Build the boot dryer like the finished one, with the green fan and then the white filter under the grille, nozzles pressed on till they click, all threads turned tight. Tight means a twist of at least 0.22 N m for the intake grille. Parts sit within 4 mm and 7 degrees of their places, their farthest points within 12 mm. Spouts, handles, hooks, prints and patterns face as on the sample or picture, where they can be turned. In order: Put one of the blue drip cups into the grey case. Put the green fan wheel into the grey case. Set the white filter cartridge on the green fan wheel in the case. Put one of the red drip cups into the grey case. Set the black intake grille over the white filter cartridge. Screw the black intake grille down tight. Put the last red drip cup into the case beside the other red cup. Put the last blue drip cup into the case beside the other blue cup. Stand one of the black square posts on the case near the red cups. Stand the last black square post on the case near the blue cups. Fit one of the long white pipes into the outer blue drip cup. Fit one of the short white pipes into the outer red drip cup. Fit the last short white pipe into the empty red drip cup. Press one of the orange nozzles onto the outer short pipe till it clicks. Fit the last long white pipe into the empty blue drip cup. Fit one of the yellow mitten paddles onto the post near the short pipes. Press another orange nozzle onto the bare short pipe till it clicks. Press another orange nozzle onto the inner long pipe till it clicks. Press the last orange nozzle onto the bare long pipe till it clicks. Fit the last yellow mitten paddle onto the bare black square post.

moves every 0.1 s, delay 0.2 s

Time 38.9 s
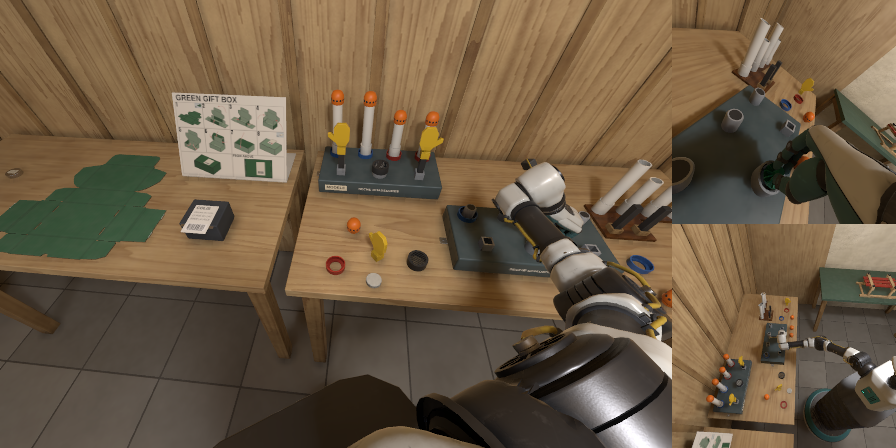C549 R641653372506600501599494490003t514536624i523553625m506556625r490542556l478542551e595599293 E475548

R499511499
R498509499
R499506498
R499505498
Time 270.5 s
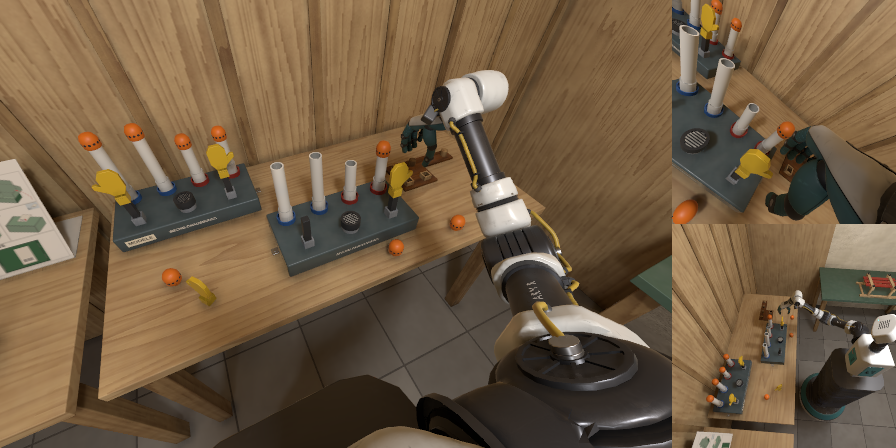C549 R557611405500600500454500589057t515511624i521583625m504582625r488583622l472586609e578596312 E475548

R556527498500514500500
R551534498500514500500
R548539498500515500500
R542545498500515500500
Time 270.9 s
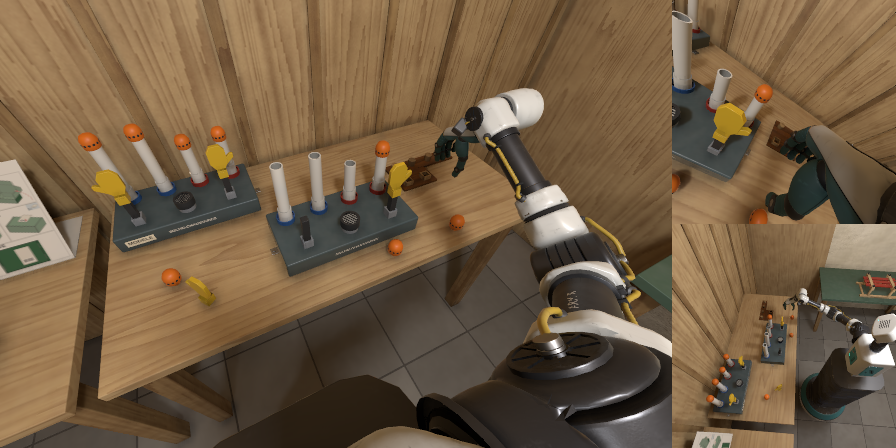C549 R578621404499600500471500596057t515511624i521583625m504582625r488583622l472586609e591592304 E475548

R537549498501515499500
R529554497500514499500
R523555498500514499500
R514553498500513500500
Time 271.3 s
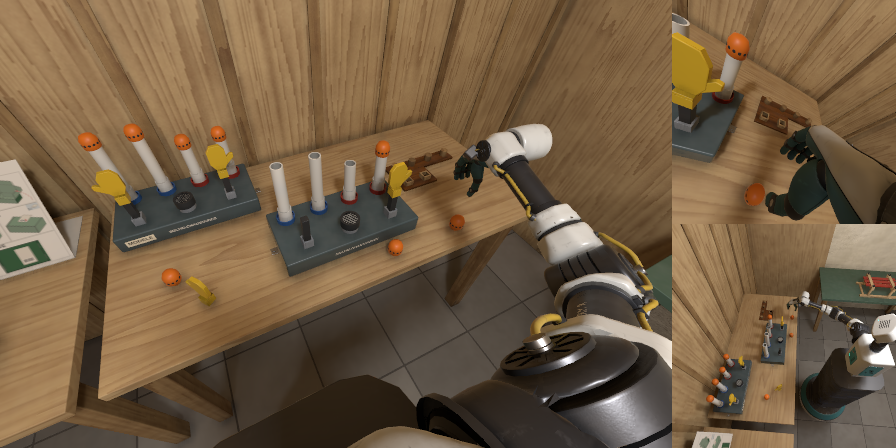C549 R593640404499600500490500600057t515511624i521583625m504582625r488583622l472586609e592596300 E475548

R508547499501511499500
R503535499501508499500
R500522499500505499500
R499511499500503500500
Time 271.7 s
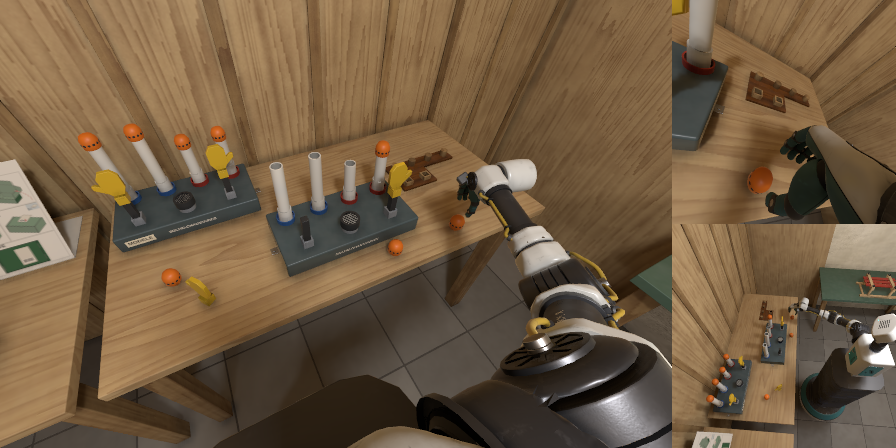C549 R598659404500600500505500600057t515511624i521583625m504582625r488583622l472586609e585604300 E475548

R499506498500502500500
hold
hold
hold
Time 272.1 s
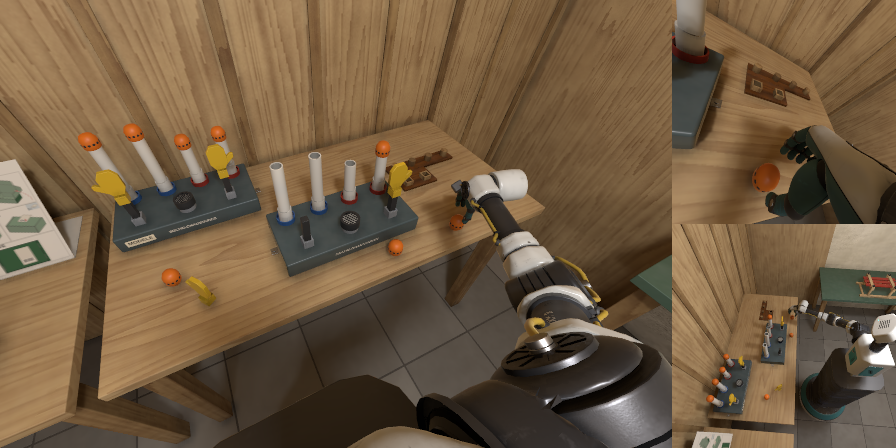C549 R598663404500600500508500600057t515511624i521583625m504582625r488583622l473586609e582605301 E475548

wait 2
R498507499
R497517499
R497524498
R498522499
R499518499
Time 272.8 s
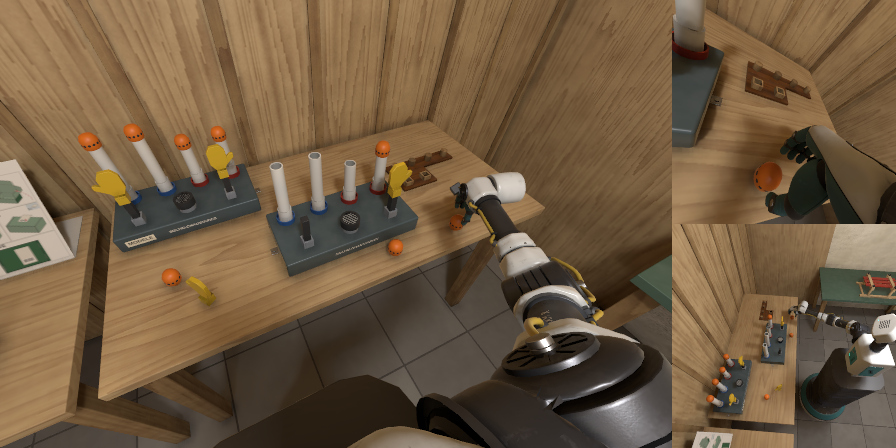C549 R598667404499600500508500600057t515511624i521583625m504582625r488583622l473586609e579607302 E475548

R499513498
R499506498
hold
hold
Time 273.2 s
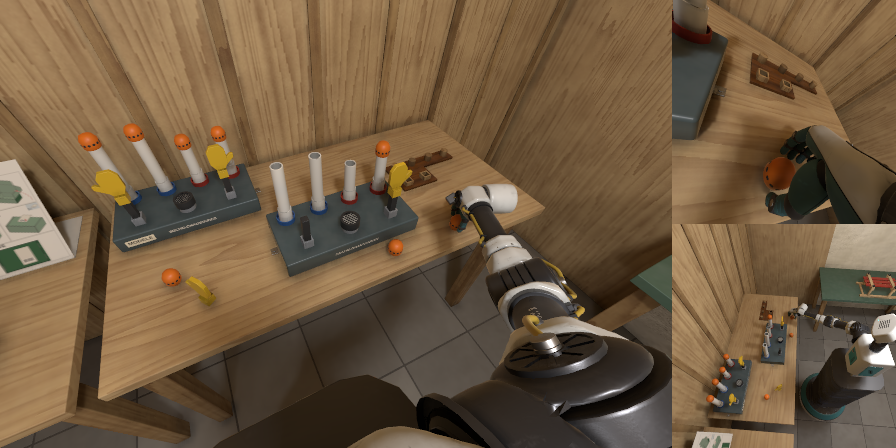C549 R598674404499600500508500600057t515511624i521583625m504582625r488583622l473586609e575607304 E475548

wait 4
R500497498
hold
hold
hold
Rt500506500i500495500m500495500r500495500l500495500
hold
Ri500495500m500495500r500495500l500495500
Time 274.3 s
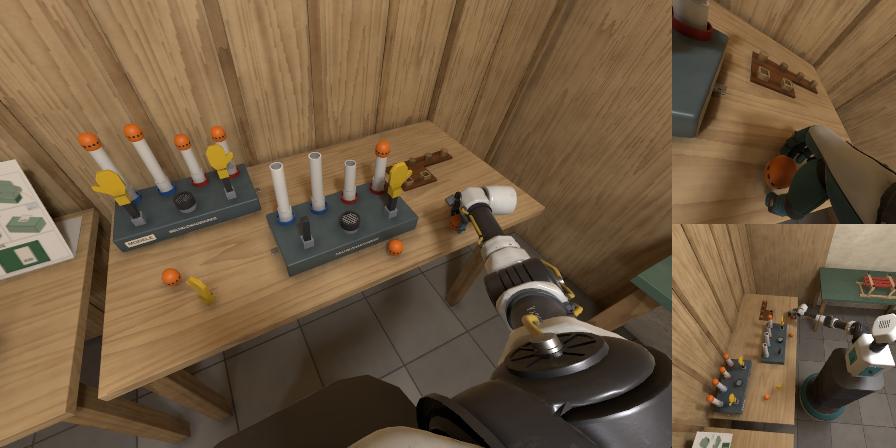C549 R598674404500600500508500600055t515512624i521582625m504582625r488582622l473584609e575607304 E475548

Rt500504500i500495500m500495500r500495500l500495500
Rt500504500i500495500m500495500r500495500l500495500
Ri500495500m500495500r500495500l500495500
Rt500503500i500495500m500495500r500495500l500495500
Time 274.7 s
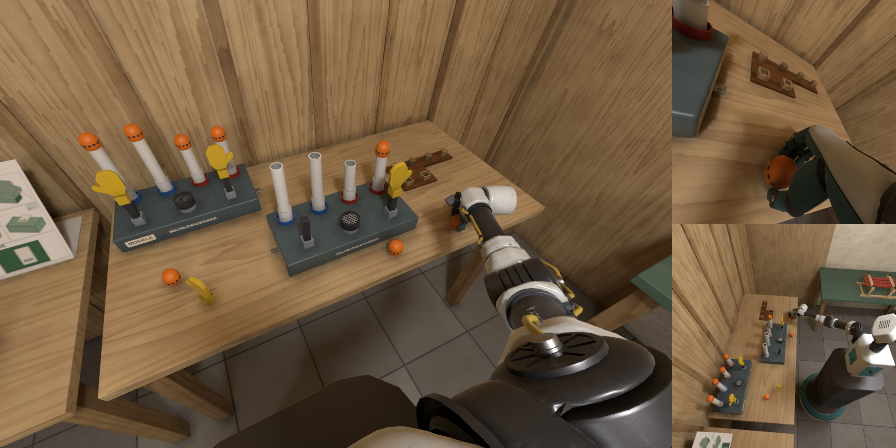C549 R598674404500600500508500600042t515518624i521575625m504575625r488575622l472577609e575607304 E475548

Rt500499500i500500499m500495500r500495500l500495500
Rt500501500i500499500m500499500r500494500l500495500
Rt500507499i500497499m500500499r500496500
Rt501510499i500495500m500500499
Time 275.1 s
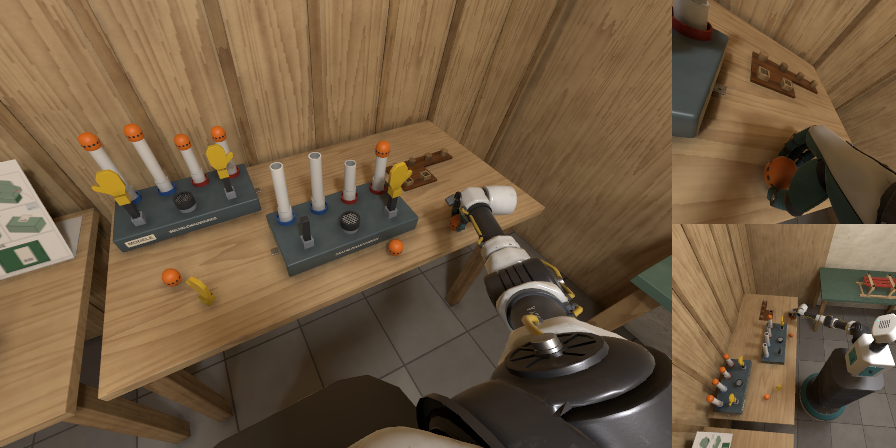C549 R598674404500600500508500600040t515517624i521573625m504571626r488569622l472571609e575607304 E475548

Rt500508499i500496499m500499499
R499495498m500497499
R498483499i500495499
R498469500t501508499i500494499m500496499r500499500l500499500
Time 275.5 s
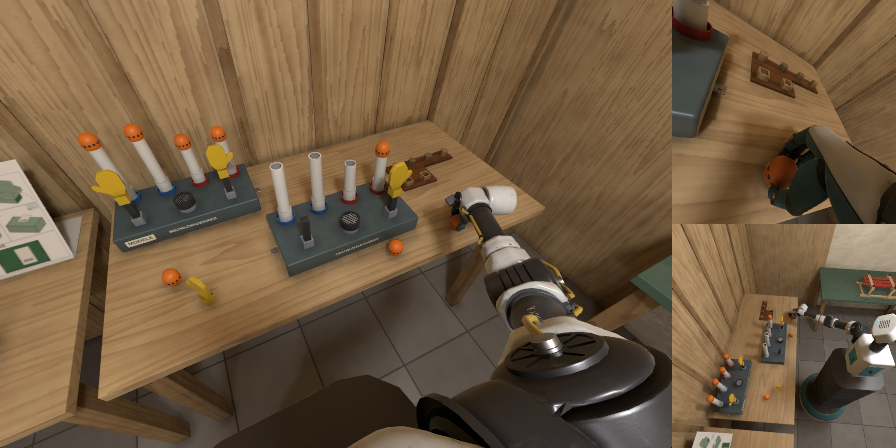C549 R598674404500600500508500600038t515519624i521573625m504572625r488567622l472569609e575607304 E475548

R497452502t501509499
R494443505
R489437509l500499500
R484438512t501510498i499494499
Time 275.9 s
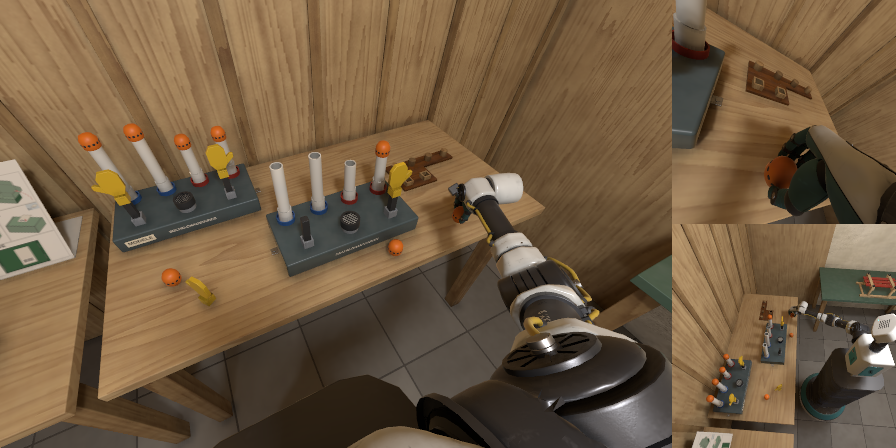C549 R597660405500600500508500600037t515519624i522572625m504572625r488566622l472569609e582605302 E475548

R479440514
R473443515
R467447515
R462449515t501510498i500493499
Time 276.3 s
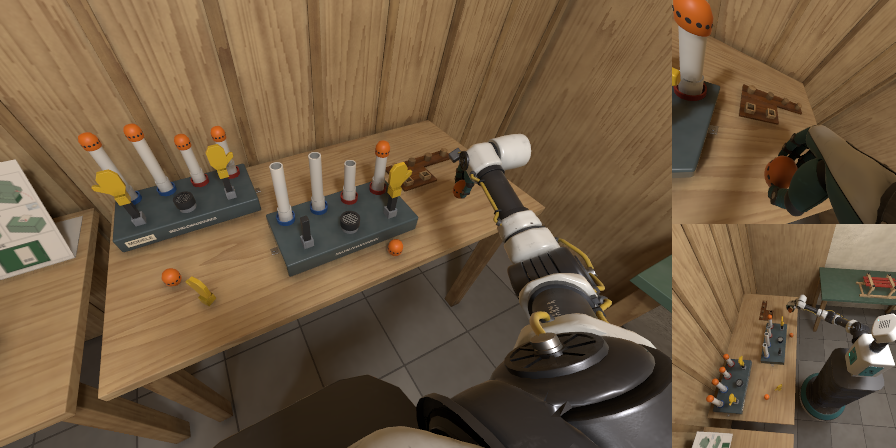C549 R590638411500600500508500600037t515519624i521572625m504572625r488566622l472568609e581600306 E475548

R457454514
R452458513t500511498
R448464512
R445468510
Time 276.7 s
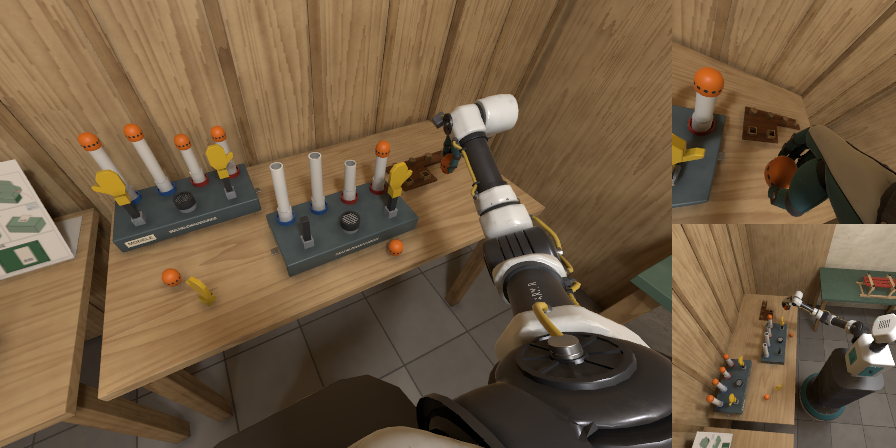C549 R575621416500600500508500600037t515519624i521572625m504572625r488566622l472568609e569597316 E475548

R443473508
R441477506
R439482505
R438487503
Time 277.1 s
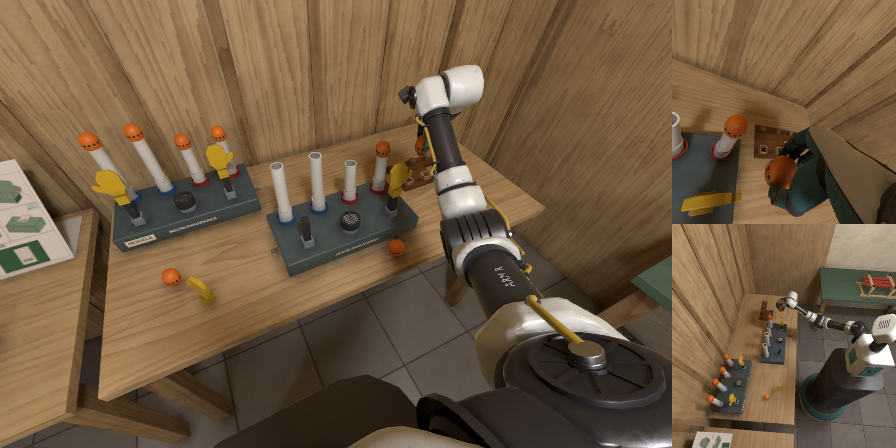C549 R554610420500600500508500600037t515520624i521572625m504572625r488566622l472568609e552595323 E475548

R437492503
R437497502
R439504502
R443511502
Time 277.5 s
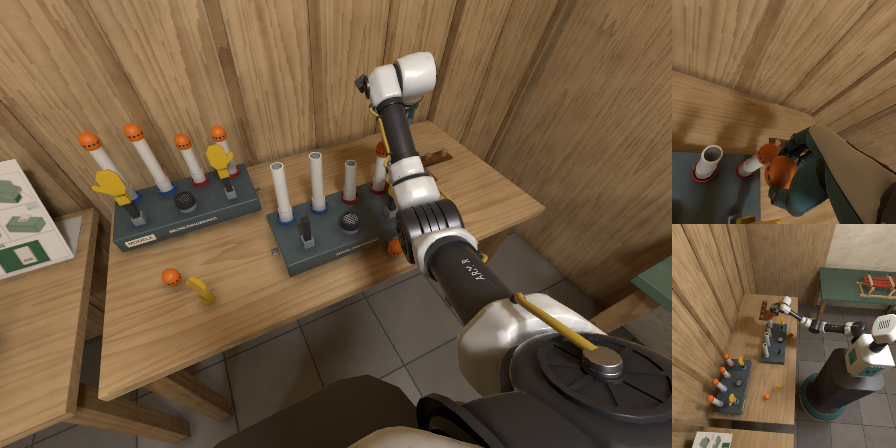C549 R531607422500600500508500600037t515520624i521572625m504572625r488566622l472568609e534593325 E475548

R455517501
R468518501
R483517500
R491513499
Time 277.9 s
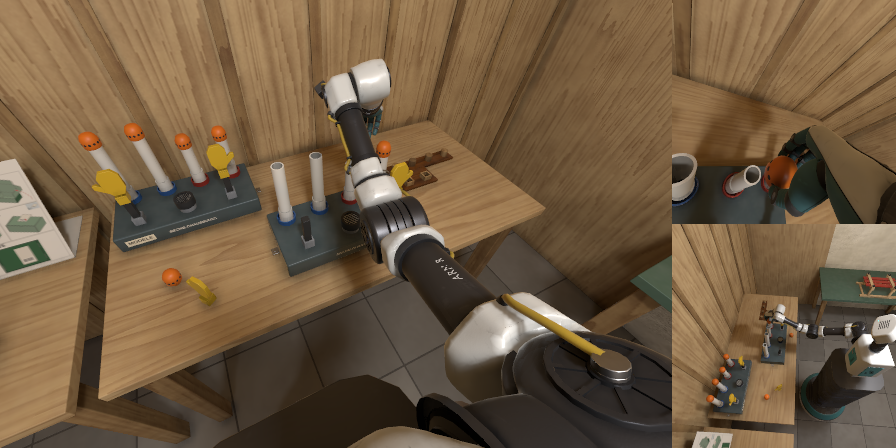C549 R513613423500600500508500600037t515520624i521572625m504572625r488566622l472568609e522592324 E475548

R497507498
R499504498
hold
hold
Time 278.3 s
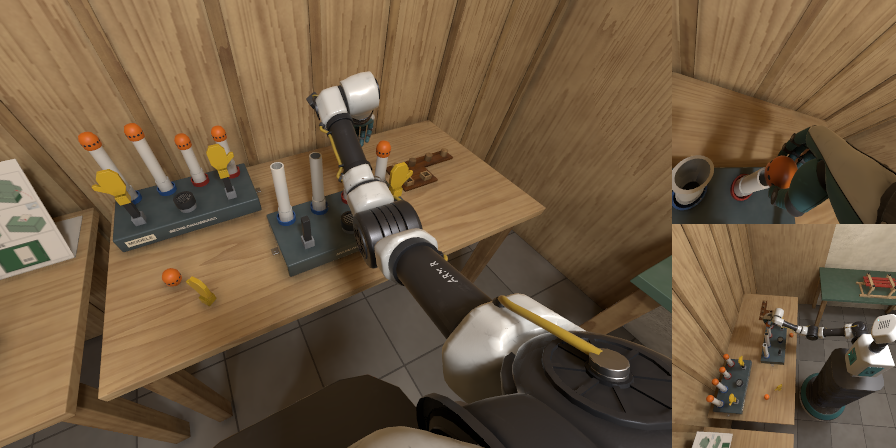C549 R511618423500600500508500600037t515520624i521572625m504572625r488566622l472568609e520593323 E475548

Rt502511499
hold
hold
R499506498
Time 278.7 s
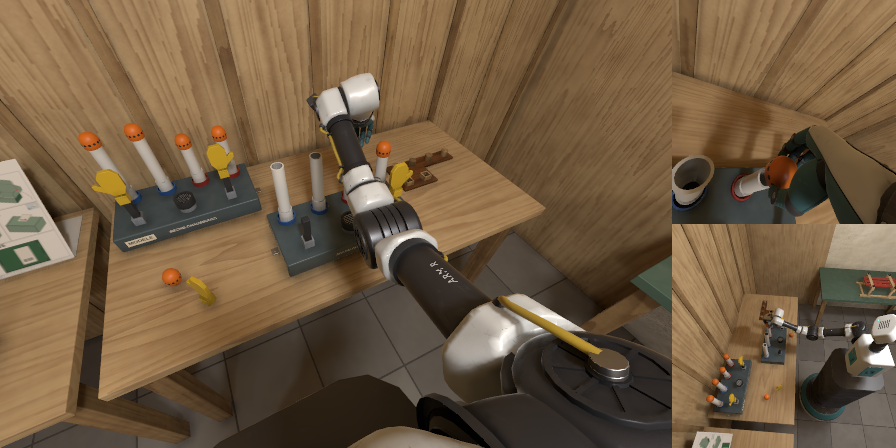C549 R511618423500600500508500600037t515520624i521572625m504572625r488566622l472568609e521593323 E475548

R499513499
R499516498
R500510499
R500508498
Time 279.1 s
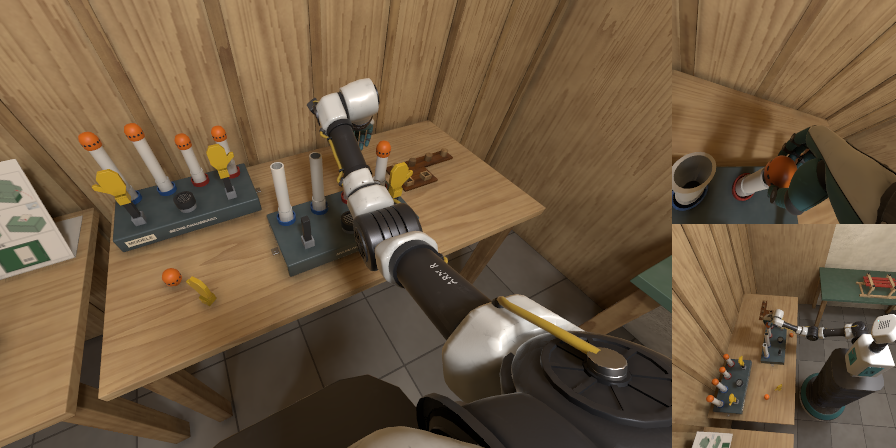C549 R511622423500600500508500600037t516520624i521572625m504572625r488566622l472568609e521594323 E475548

R500507498
R500505498
hold
hold
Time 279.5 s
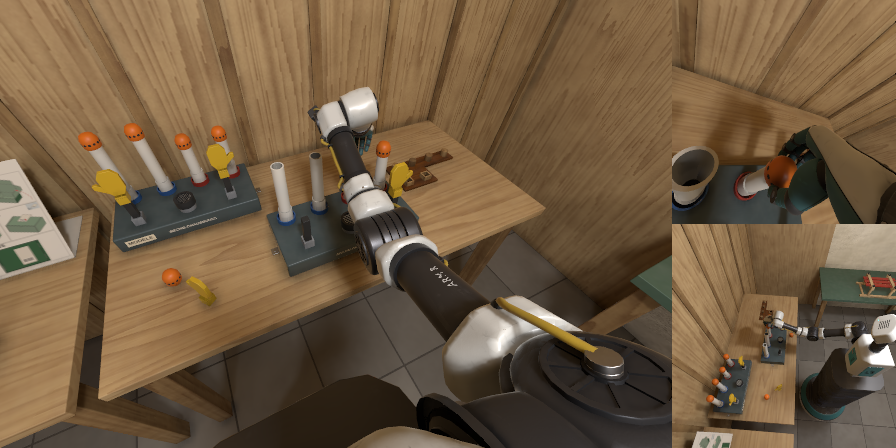C549 R511625423500600500508500600037t516520624i521572625m504572625r488566622l472568609e521596322 E475548

Rt500511498i499492499
hold
R499499498t501522495i499487497m501494499
R499503498t503536488i499479494m501489497
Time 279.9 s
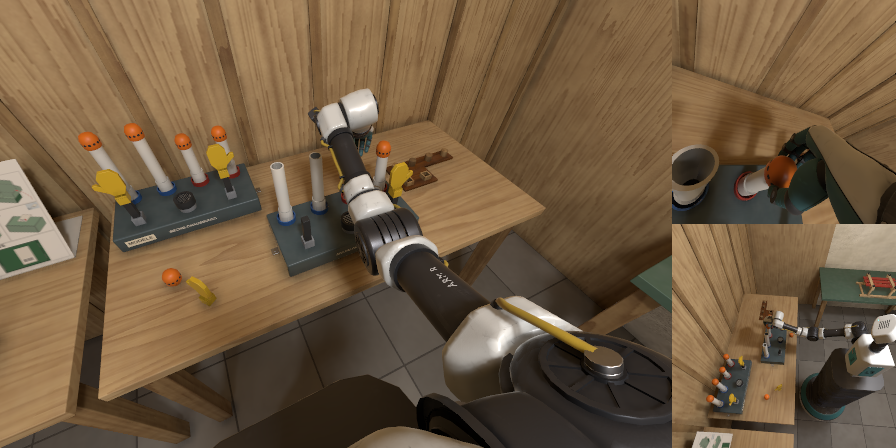C549 R511626423500600500508500600037t515520624i521572626m504572625r488566622l472568609e521596322 E475548

R500506499t504543483i499475492m501487496
R500509498t504543482i499473491m500485495r500499500l500499500
R500512498m501484495r500498500l500498500
R500516498m501484495
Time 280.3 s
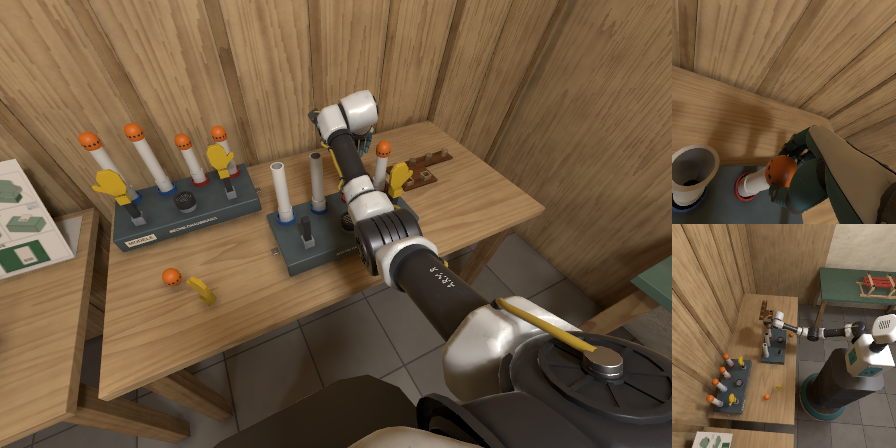C549 R511626424500600501508499600035t515522624i521572625m504572625r488566622l472568609e521596322 E475548

R501519499
R501523498
R500524498498501499500
R500524498
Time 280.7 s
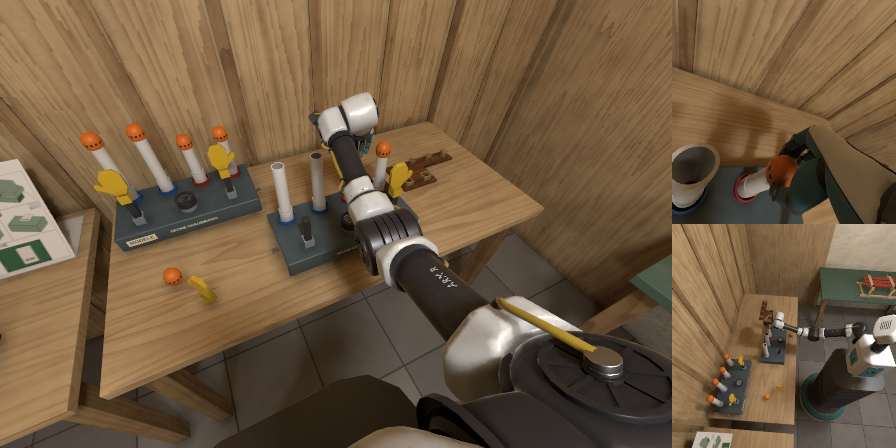C548 R511627426499600502508498600035t515522624i520572625m504572625r488564622l472566609e522596324 E475548

R500519498
R500512499
R501507499
R501502499
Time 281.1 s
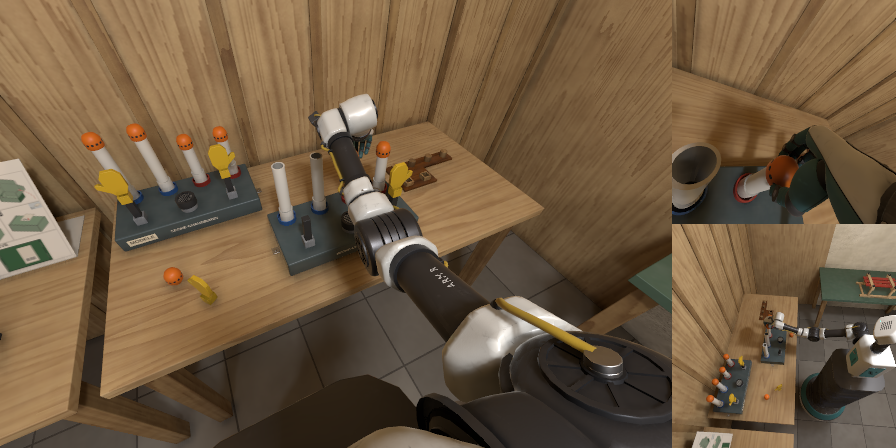C548 R511627425500600502509498600035t514522624i521572625m504572625r488564622l472566609e521596324 E475548

R500501498
hold
R500501497
R500501497
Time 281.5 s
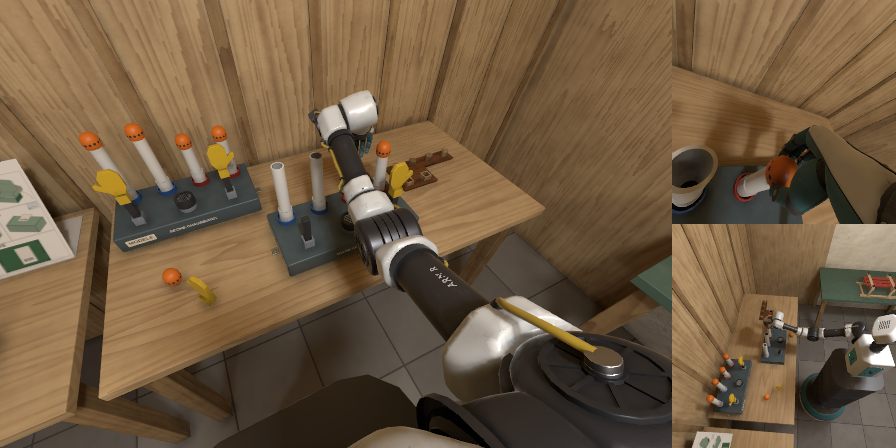C549 R511626424500600501509499600035t514522624i521572625m504572626r488564622l472566609e521596322 E475548

hold
R499498498500500500500
hold
hold
R500498498
